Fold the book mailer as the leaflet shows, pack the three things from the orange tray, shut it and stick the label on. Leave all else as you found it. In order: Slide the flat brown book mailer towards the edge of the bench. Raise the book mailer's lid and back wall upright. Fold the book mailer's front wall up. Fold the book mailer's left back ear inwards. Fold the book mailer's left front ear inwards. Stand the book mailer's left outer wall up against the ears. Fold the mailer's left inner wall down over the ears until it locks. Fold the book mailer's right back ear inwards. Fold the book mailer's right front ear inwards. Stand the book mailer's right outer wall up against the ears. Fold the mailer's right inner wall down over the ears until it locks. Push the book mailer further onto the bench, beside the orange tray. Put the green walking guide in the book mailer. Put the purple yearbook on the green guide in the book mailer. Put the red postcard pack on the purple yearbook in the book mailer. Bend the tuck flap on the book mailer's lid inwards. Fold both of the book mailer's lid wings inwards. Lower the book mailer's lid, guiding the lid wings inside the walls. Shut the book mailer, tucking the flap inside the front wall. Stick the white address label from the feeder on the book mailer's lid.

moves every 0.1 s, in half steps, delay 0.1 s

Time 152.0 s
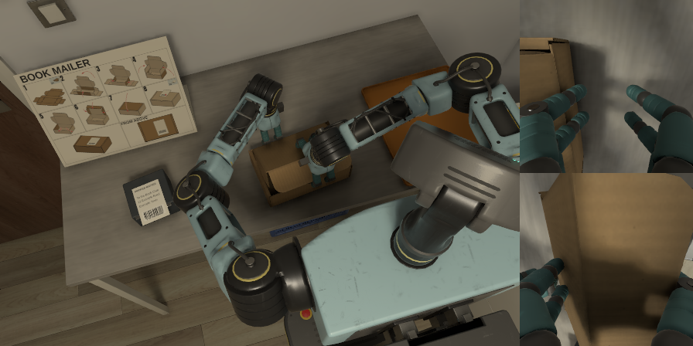C563 R517745380489594532532534412095t518444631i519556630m481556631r481444630e594675382 L486757413495599513467486593044t518530631i519470631m481471631r481531631e455700337

Rr500503501 Li500499501m500498500
Rm500497501r500504501
R499504506t500504501i500497501 Li500498501m500498500
Rr500505501 Lm500498500
Rt500505501i500497501m500497501 Lm500497500
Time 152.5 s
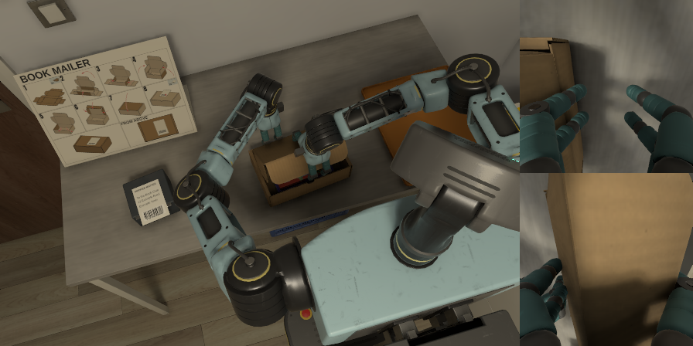C563 R515746385490595528532530410095t518444630i519555631m481555631r481443630e594676382 L486757413495599512467487593044t518530631i519470631m481470631r481531631e455700337

Ri500497501m500497501r500506501
R500508503492500496500t501505501m500497501r500506502 Li500498500
R498514507480500491500m500497501
R498518510470500488500t501506502m500497501r500506502
R499520508467500488500t500507502r500508502
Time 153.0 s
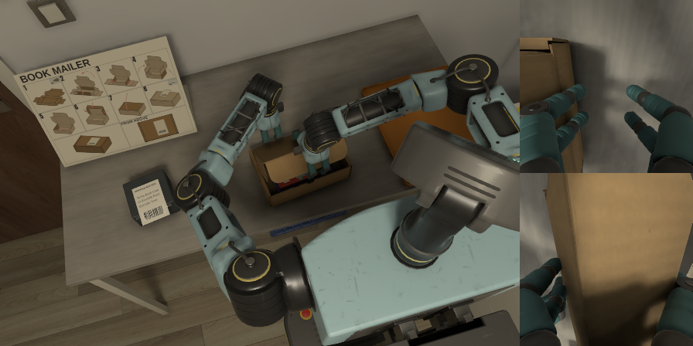C563 R515747386492597525533526409095t519443630i519554631m481555631r481442631e593676382 L486757413495599513467487593044t518530631i519470631m481470631r481531631e455700337

R500522503468500490500i500497501r500510502 Lm500496501
R502522499471500490500i500492501m500492501r500513502
R503522495472500491500t499519503i500481502m500481502r500525504 Li500498500
R504522492474500490500t499528503i500468500m500468500r500538503
R506526488474500490500t500530503i500469498m500468498r500541502
